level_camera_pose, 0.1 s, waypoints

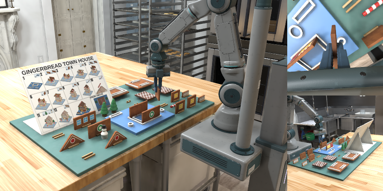R 72 507 1348, 0 100 0, 98 0 17, 7. Base. Camera 1547, 0 37 93, 100 0 0
R518627587500600500598500517007 B500500500

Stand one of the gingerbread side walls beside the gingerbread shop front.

R513623577500600500579500562008 B501500500
